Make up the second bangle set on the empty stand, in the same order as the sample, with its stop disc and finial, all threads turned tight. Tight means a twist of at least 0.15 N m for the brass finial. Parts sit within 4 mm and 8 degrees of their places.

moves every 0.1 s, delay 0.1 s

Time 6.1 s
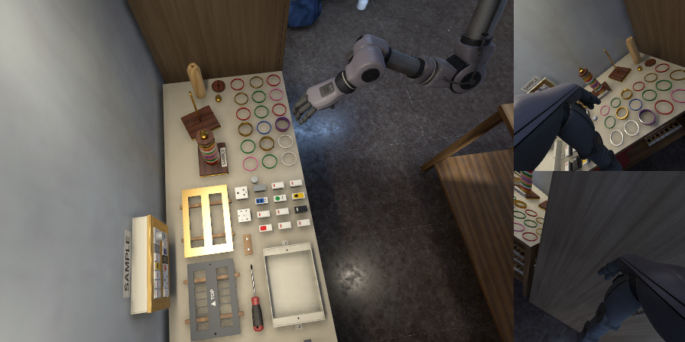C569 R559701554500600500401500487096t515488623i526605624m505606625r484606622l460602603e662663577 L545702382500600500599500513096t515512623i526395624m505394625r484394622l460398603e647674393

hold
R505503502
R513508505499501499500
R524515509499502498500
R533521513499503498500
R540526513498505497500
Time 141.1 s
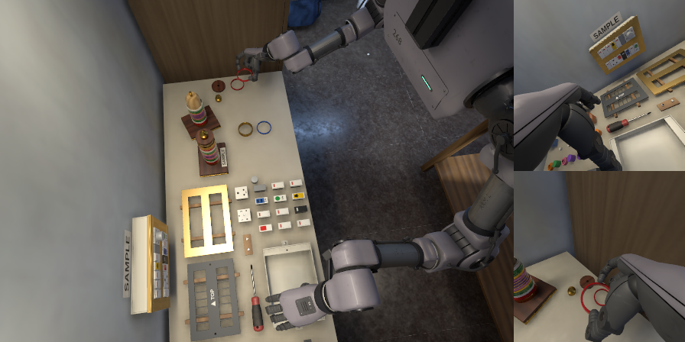C569 R487730439463588469443505582031t515515612i524579614m505544567r488541560l473539554e597668451 L520702244500600500595500530096t515512623i526395624m505394625r484394622l460398603e619674272

R461472476500487500500t502513498i499486496l500500499
R460472476499486501500t503514497i499485495r500500499l500500499
R460474476499486501500
R459476476500486500500t503516497i499484495m500501498r500501498l500501499
R457476473500485500500
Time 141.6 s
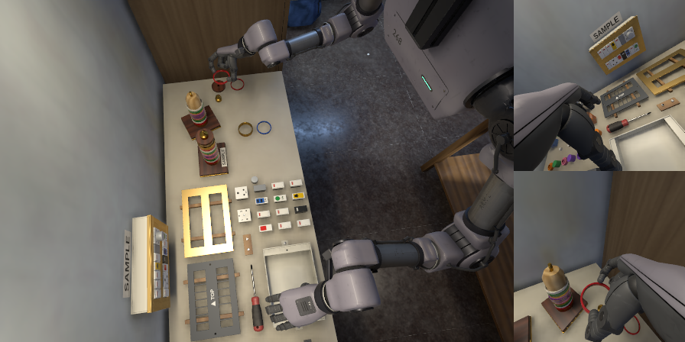C569 R465714423472587459423505564031t515515612i524578614m505544565r488542557l472540552e580674447 L521702244500600500595500530096t515512623i526395624m505394625r484394622l460398603e619674272

R458481474500484500500
R459486476500484501500
R464492478499485501500
R472498483499488500500
R482502489500492500500
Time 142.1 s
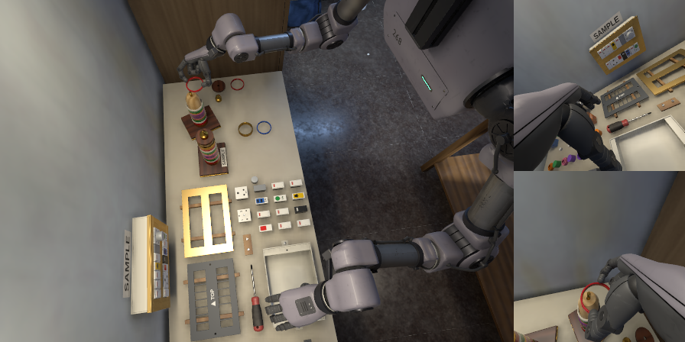C569 R445706409484587453408505540032t515515612i524578614m505545563r488543556l472540552e557677438 L520702244500600500595500530096t515512623i526395624m505394625r484394622l460398603e619674272

R489502493500495500500
hold
R499500500
hold
R500500500
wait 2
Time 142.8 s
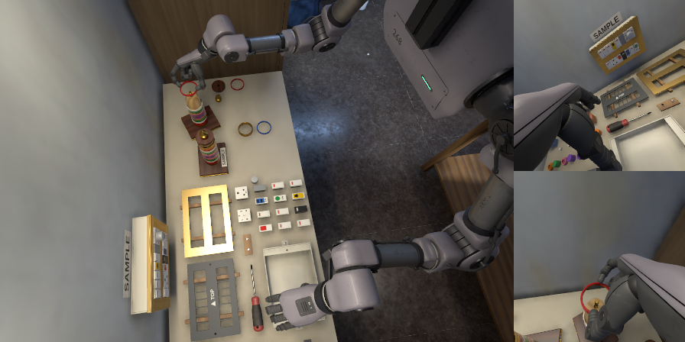C569 R441707406488587452406506534032t515515612i524578614m505545563r488543556l472540552e551677435 L520702244500600500595500530096t515512623i526395624m505394625r484394622l460398603e619674272

R500509501496500502500
R501519502493500503500
R502527502493500502500
R501529501494500502500
R500529500
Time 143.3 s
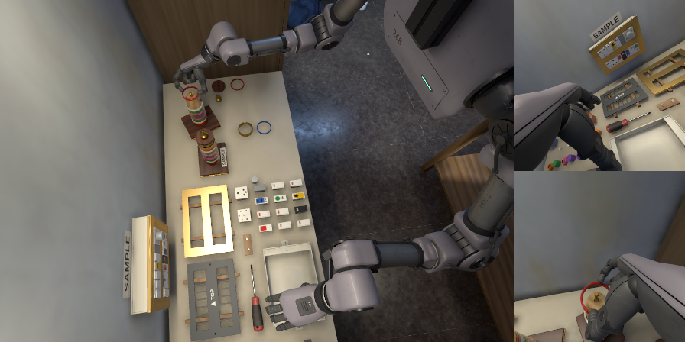C569 R442715407486582444406506533032t515515612i524578614m505545563r488543556l472540552e553677436 L520702244500600500595500530096t515512623i526395624m505394625r484394622l460398603e619674272

R501528500
R500522500
R500516500
R500508500
R501503500
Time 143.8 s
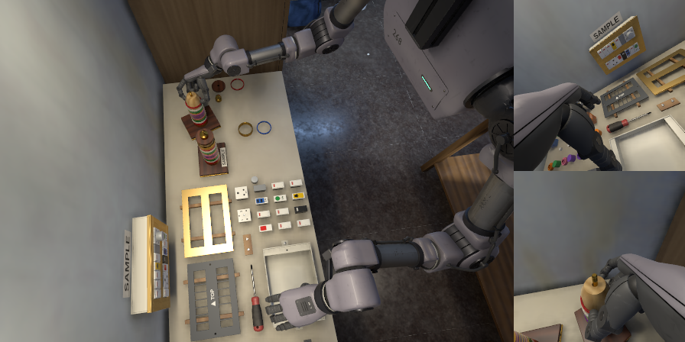C569 R442727407485581443406506533032t515515612i524579614m505545563r488543556l472540552e554678434 L520702244500600500595500530096t515512623i526395624m505394625r484394622l460398603e619674272

hold
hold
R500498500t502512497i499487496l500500499
R500497500t501504499i500496499l500500499
R500495501t500500501i500500501l500500501
R501495503t500499502i500501502l500500501
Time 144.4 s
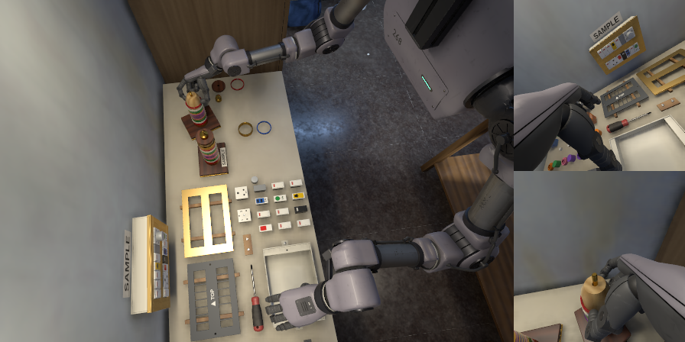C569 R442726407485581443406506533032t516515612i524579614m505545563r488543556l472540551e554678433 L520702244500600500595500530096t515512623i526395624m505394625r484394622l460398603e619674272

R503495512t500498502i500501502
R506496522500501499500t500497503i500502502m500500501r500500501
R513501533501503499500t500493507i501506506m500499505r500498505l500498503
R521508540501507499500t500493508i501507508m500500506r500499505l501498505
R529518539502512499500i500506506m500500506r500499505l501498506
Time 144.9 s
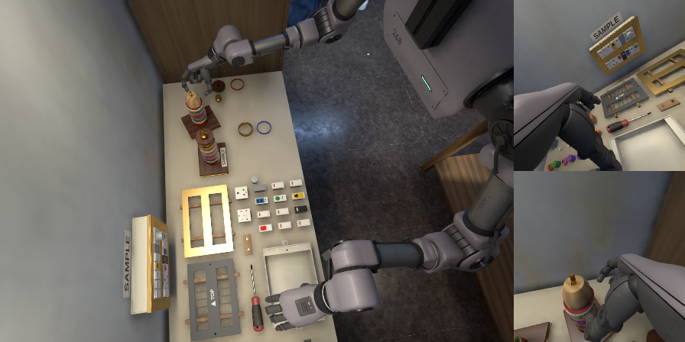C569 R445725418484581444407506537040t515509619i524584621m505544566r488542559l473539554e557676442 L520702244500600500595500530096t515512623i526395624m505394625r484394622l460398603e619674272

R532526534503515498500m500500506r500499505
R534530531503517498500t500499501m500499505r500499504
R534530531503517498500t500498501r500499503l500500501
R535531532504517498500t500498500l500500501
R534531532504517498500
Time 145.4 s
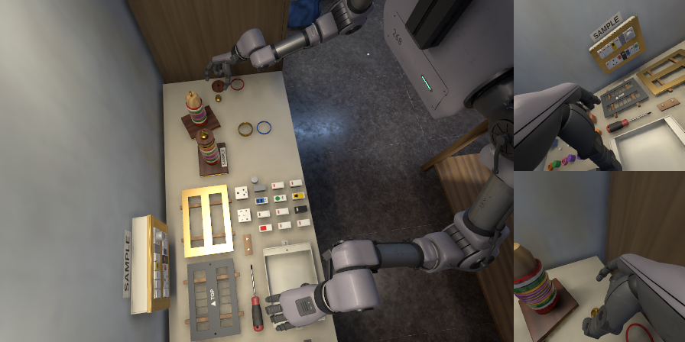C569 R462739438472585455422507562046t515505623i524588625m505544574r489540565l473538559e572674449 L520702244500600500595500530096t515512623i526395624m505394625r484394622l460398603e619674272

R533530531503517498500
R532529530503517498500
R526528524503514498500
R518525516502510499500
R508518509
